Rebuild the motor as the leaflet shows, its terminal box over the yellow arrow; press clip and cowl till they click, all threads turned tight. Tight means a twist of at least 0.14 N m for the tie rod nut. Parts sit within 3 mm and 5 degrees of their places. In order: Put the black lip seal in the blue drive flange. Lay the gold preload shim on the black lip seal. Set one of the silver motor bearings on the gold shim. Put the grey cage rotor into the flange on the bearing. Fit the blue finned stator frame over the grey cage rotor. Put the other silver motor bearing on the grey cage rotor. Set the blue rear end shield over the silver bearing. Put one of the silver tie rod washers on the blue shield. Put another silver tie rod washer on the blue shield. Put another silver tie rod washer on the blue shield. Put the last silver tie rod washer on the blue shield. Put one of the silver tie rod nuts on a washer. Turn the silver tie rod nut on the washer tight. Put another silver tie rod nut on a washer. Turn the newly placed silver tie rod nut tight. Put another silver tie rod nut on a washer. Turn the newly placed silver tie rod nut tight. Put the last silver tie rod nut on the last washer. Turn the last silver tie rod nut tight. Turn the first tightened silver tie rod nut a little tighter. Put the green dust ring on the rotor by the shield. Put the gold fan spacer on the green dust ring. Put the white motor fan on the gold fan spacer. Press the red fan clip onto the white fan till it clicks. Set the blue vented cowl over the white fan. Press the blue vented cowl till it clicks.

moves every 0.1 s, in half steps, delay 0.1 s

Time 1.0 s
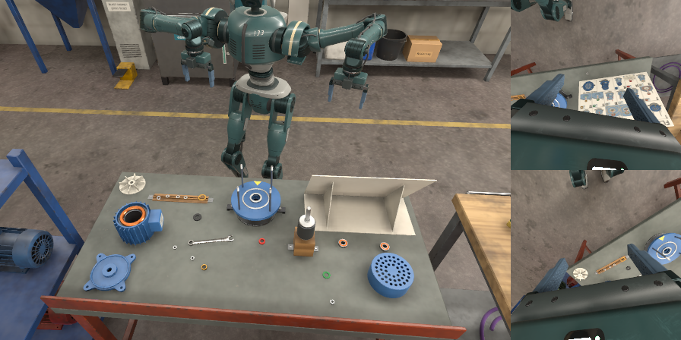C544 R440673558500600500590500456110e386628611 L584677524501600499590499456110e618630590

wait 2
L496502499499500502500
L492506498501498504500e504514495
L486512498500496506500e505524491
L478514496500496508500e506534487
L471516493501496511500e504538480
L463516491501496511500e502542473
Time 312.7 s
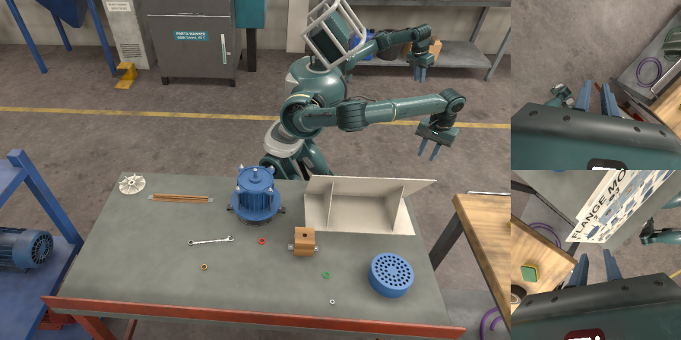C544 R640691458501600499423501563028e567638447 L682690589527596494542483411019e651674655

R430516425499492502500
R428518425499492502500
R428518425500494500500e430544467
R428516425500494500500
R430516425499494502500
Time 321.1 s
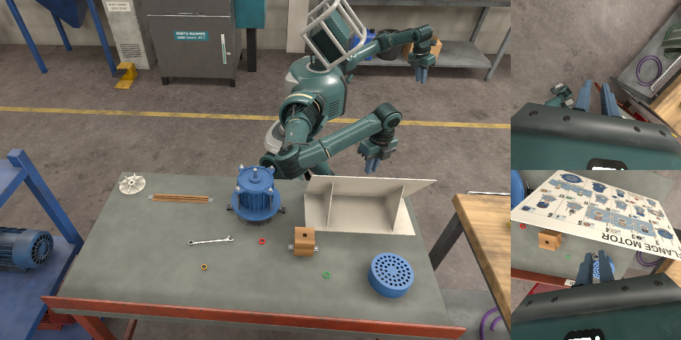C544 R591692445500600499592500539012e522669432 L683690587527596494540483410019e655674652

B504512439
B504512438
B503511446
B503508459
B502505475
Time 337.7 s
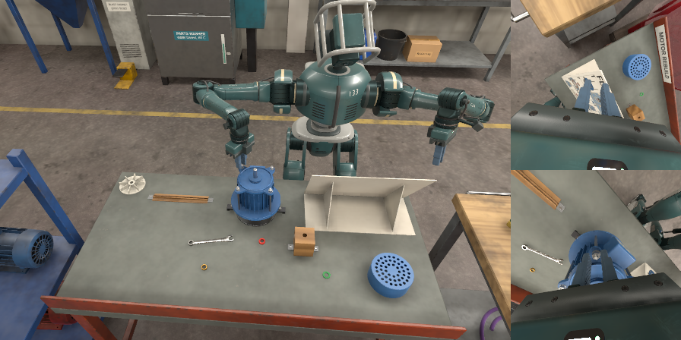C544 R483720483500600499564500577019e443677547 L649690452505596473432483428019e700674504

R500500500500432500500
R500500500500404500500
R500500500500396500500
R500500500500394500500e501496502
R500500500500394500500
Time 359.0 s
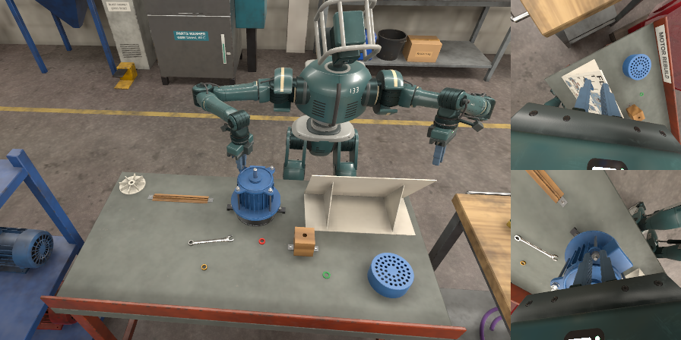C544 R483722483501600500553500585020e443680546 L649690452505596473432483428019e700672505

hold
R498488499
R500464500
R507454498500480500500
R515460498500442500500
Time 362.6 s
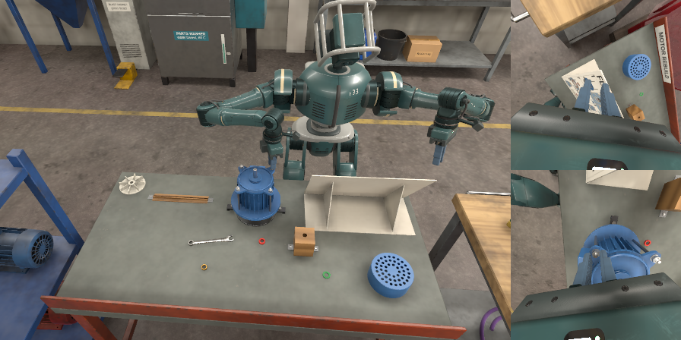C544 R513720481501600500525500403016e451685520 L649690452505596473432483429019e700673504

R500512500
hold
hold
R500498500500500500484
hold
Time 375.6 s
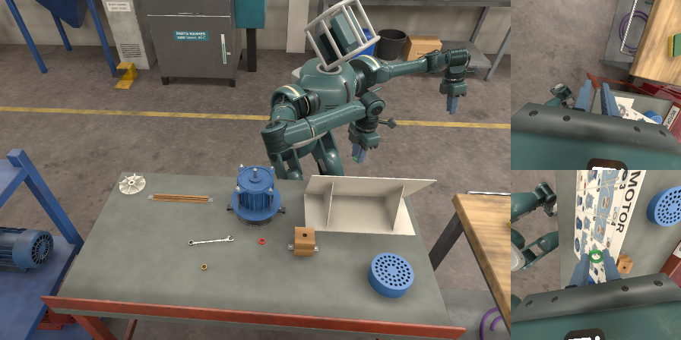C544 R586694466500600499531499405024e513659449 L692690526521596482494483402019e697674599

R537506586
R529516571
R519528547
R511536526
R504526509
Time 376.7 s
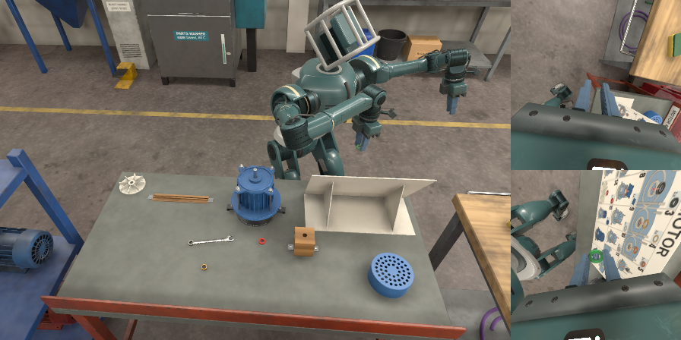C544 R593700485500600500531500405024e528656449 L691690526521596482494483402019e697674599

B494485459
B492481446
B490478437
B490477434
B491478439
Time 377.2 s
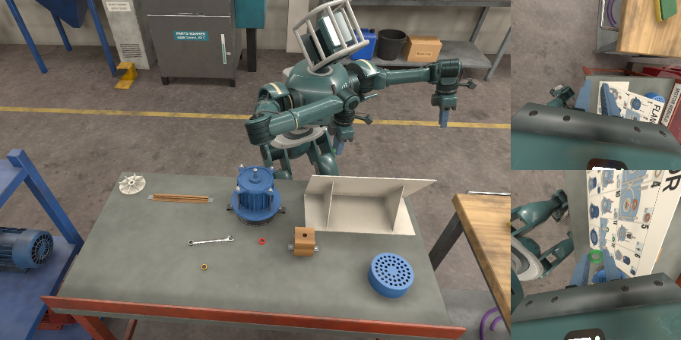C544 R571700480500600500515500401024e500656455 L675690504518596479478483404019e691674575

B492481447
B493485458
B496491473
B499496488
B503496489
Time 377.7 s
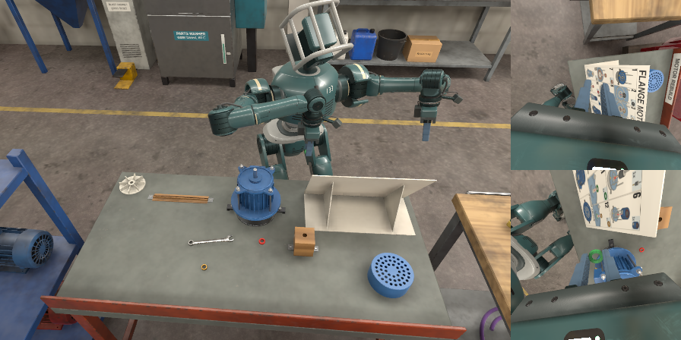C544 R544700479500600500496500400024e471656468 L650690484514596476460483410019e681674550

B508489475
B513481457
B516475444
B518471436
B519470435
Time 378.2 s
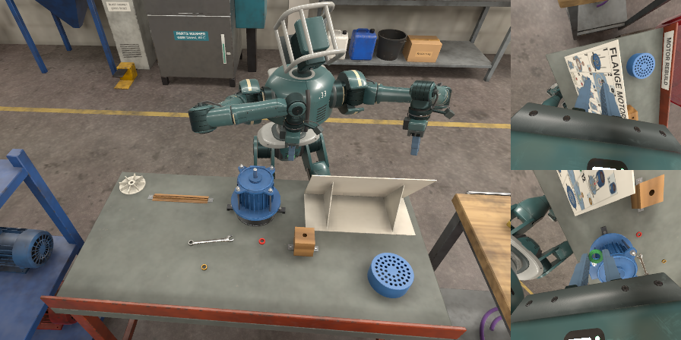C544 R526700472500600500482500402024e454656471 L631690461510596474448483416019e672674528

B518472439
B515476447
B511482460
B506490477
hold
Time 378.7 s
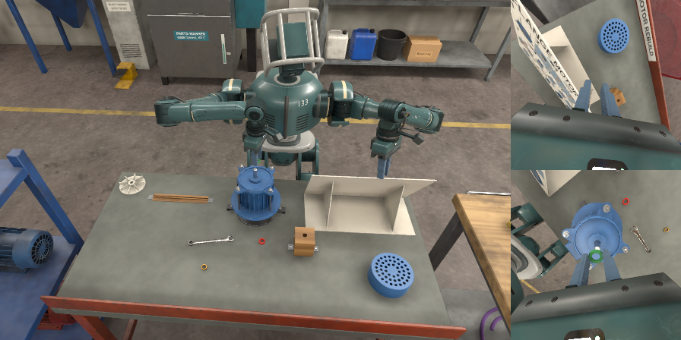C544 R498700468500600500464500407024e424656481 L599690437505596473433483428019e650674490

hold
hold
hold
hold
hold
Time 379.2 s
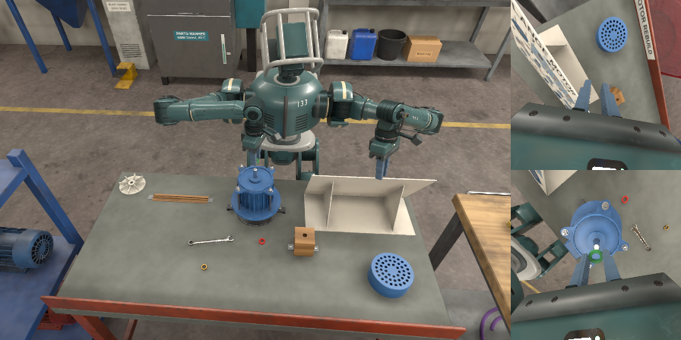C544 R497700468500600500463500407024e423656482 L598690436505596473432483429019e649674488

R500518500
R498534499
R498526499
hold
hold
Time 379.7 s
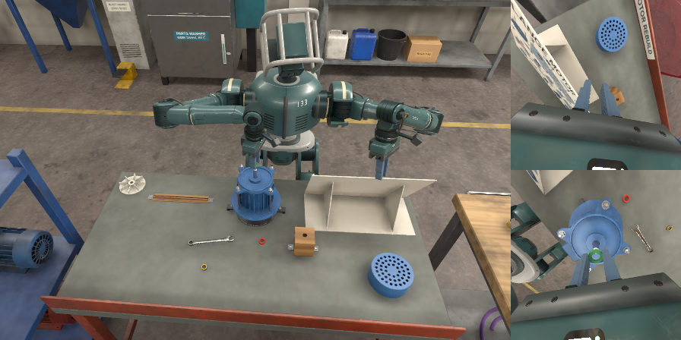C544 R496705468500600500463500407024e422658482 L598690436505596473432483429019e648674488

hold
R500510500
R500520500
R500522500
R500524500
R500534500
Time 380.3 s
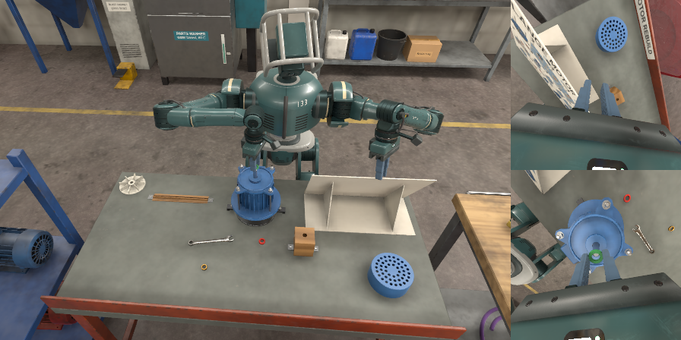C544 R496708468500600500463500407024e422660481 L598690436505596473432483429019e648674488

R500542500
R500540500
R500534500
R500524500
R500516500
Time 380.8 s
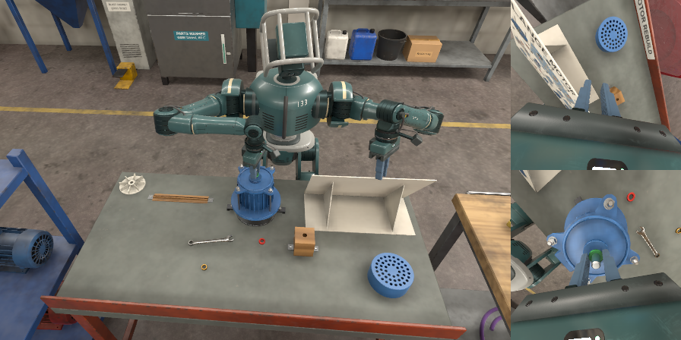C544 R496718468500600500463500407024e422665480 L598690436505596473432483429019e648674488

hold
hold
hold
R500504500500500500510
R500504500500500500509
hold
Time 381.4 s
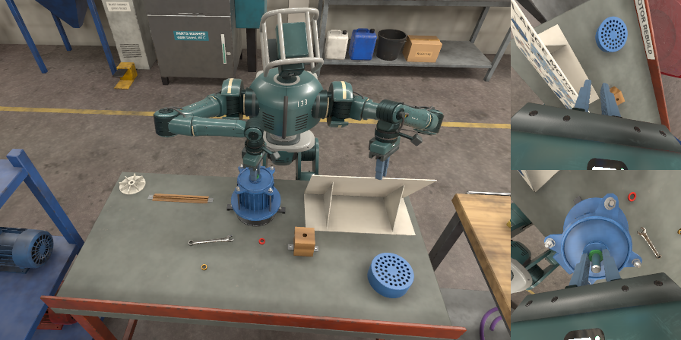C544 R496720468500600500463500407027e422666480 L598690436505596473432483429019e648674488

hold
R499488498
R499462498
R502436501498496499500e504464509
R507422506500488500500e510458507
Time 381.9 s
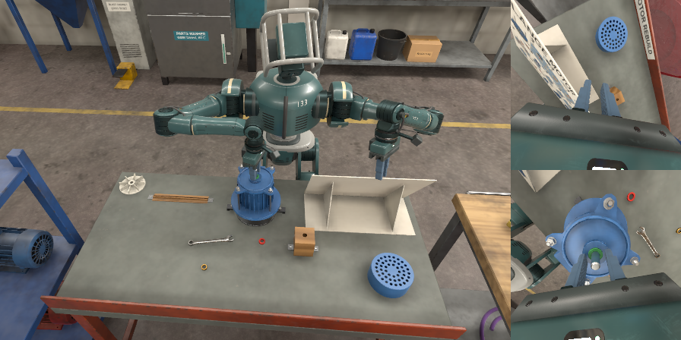C544 R496716467500600500463500407033e422664480 L598690436505596473432483429019e648674488

R518438516500466500500e518470497
R532478526500434500500e528492481
R542508535499414502485e536508469
R545522538500408500500e541518466
R544530536502412501500e541522466
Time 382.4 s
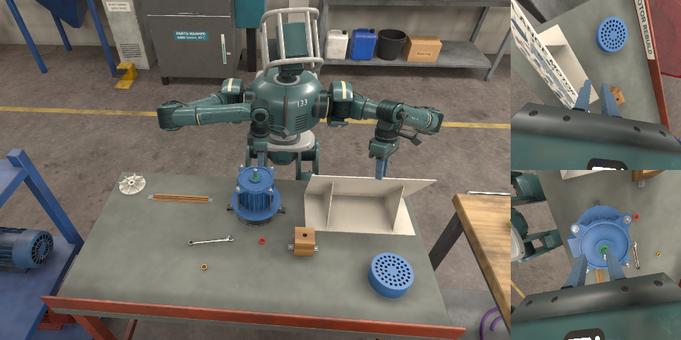C544 R503705473500600499507499400033e428659477 L598690436505596473432483429019e648674488

R539534532502418501500e538522470
R532534526500434500500
R520534516500460500500
R510528509501480498500
R503514503501492498500
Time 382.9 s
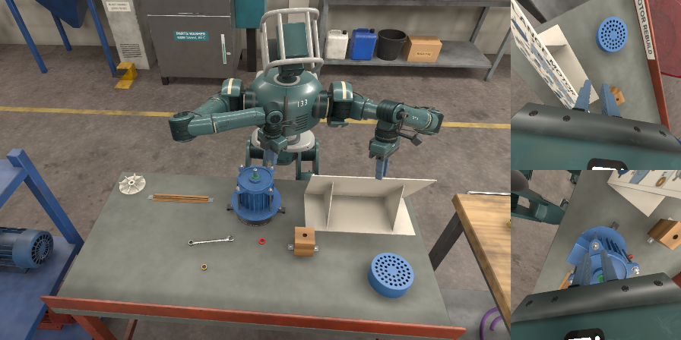C544 R512714481499600500567500426018e437665470 L598690436505596473432483429019e648674488

hold
R500500500
hold
R500506500
R500516500
R500524500500500500497
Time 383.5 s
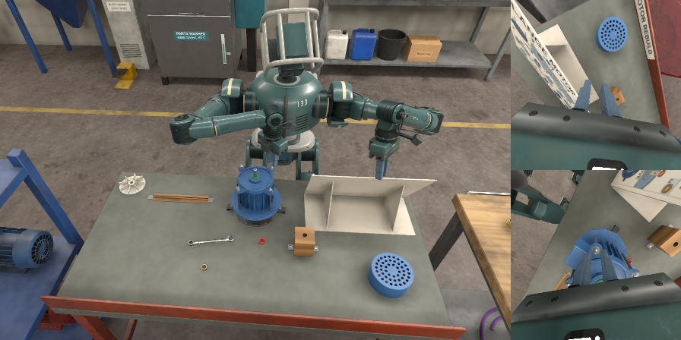C544 R512717482500600500570500428018e437666470 L598690436505596473432483429019e648674488

R500526500
R500522500
hold
hold
R500500500500500500484
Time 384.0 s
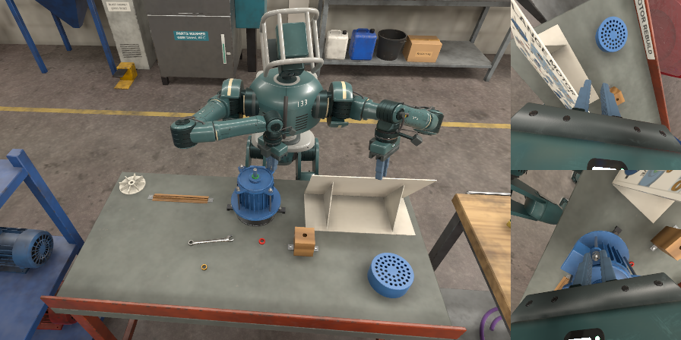C544 R512722482500600500570500428015e437670469 L598690436505596473432483429019e648674488

hold
hold
hold
R500500500500506500500
R500500500500534500500
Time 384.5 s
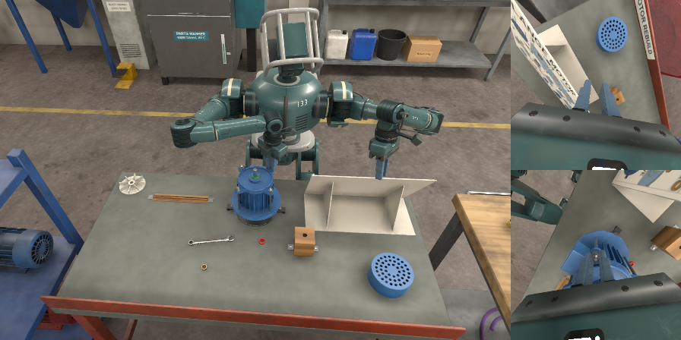C544 R512722482500600500569500428012e437670469 L598690436505596473432483429019e648674488

R500500500500558500500
R500500500500546500500
R500500500500520500500
hold
hold
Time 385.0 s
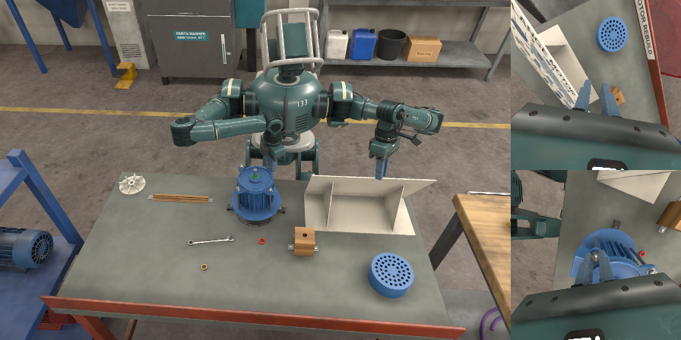C544 R512722482500600500545500411012e438668469 L598690436505596473432483429019e648674488

R500500500500502500510
R500500500500502500506
hold
hold
R500482500
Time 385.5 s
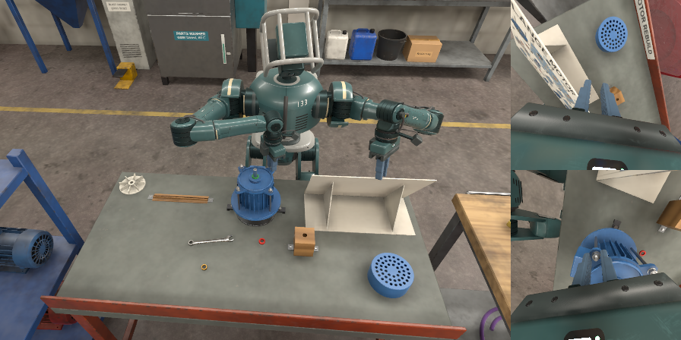C544 R512722482500600500544500410018e438668469 L598690436505596473432483429019e648674488

R498452499
R494426492
R485410481
R470424462
R451454440e461492526
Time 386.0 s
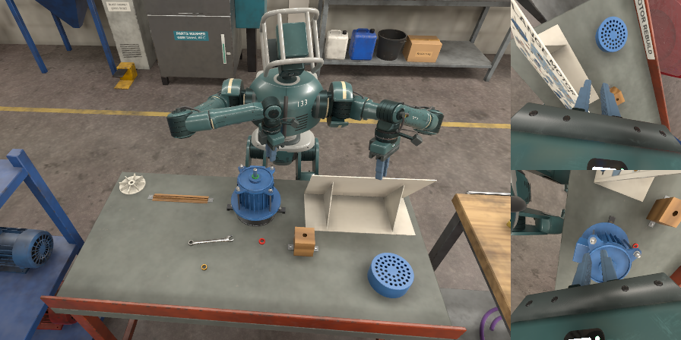C544 R510705478500600500544499410018e436661472 L598690436505596473432483429019e648674488

R439486424499500502518e451512525
R434512418e454528522
R436528419e459534519
R436532419e466532517
R436532421e473526515
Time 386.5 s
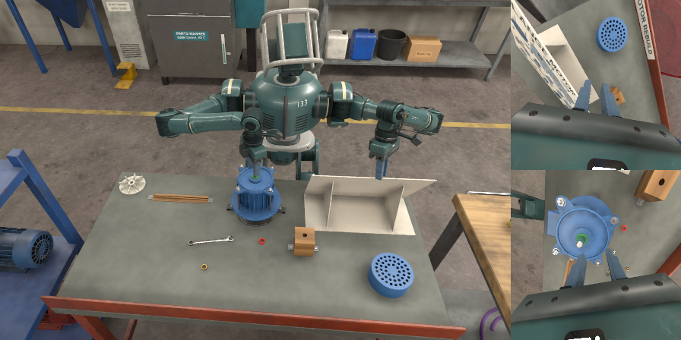C544 R494705457500600500544500410036e424666478 L598690436505596473432483429019e648674488

R436530419
R436530419
R436532419
R436532419
R436532419
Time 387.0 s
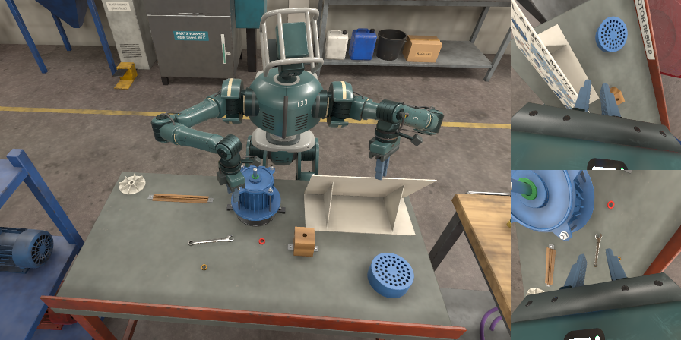C544 R476713434500600500544500410036e418672481 L598690436505596473432483429019e648674488

R438530419
R436530419
R438534419
R441540422
R448552428
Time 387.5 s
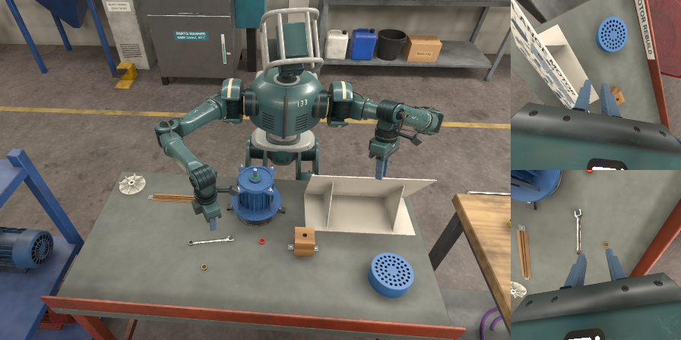C544 R459722412500600500544500410036e421677478 L598690436505596473432483429019e648674488

R457568440
R467582455
R481588472
R492594483
R500596494
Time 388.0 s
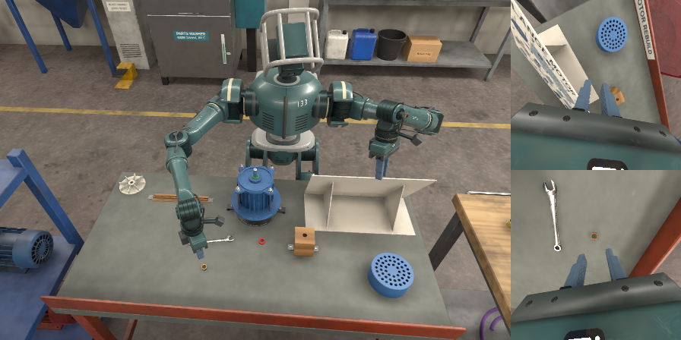C544 R449743399500600500544500410036e429685472 L598690436505596473432483429019e648674488

R501588498
R500572500
R502548501
R502518501
hold
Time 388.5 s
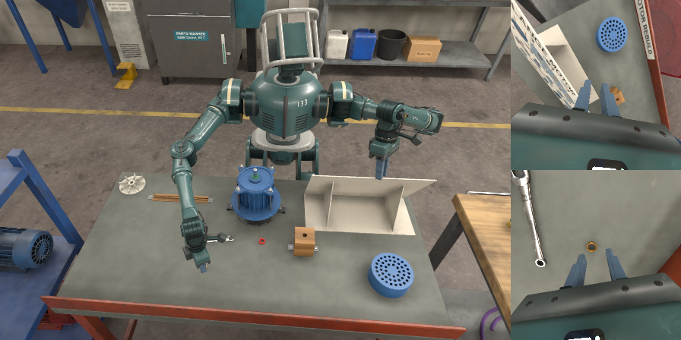C544 R450762399500600500544500410036e432695472 L598690436505596473432483429019e648674488

hold
hold
R504512509
R508524517
R504534514
R501532504
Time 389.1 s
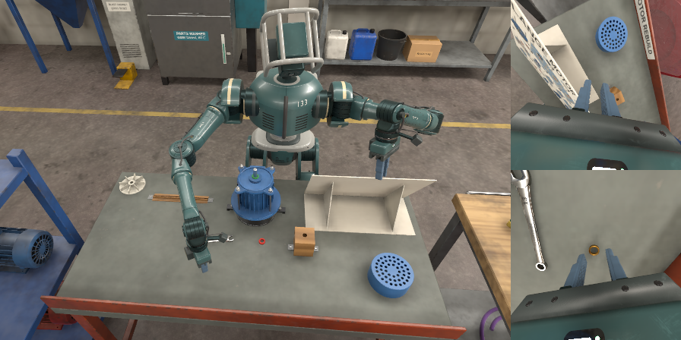C544 R450764401500600499544499410036e430696473 L598690436505596473432483429019e648674488

R500520500
hold
hold
R500500500500500500464
hold
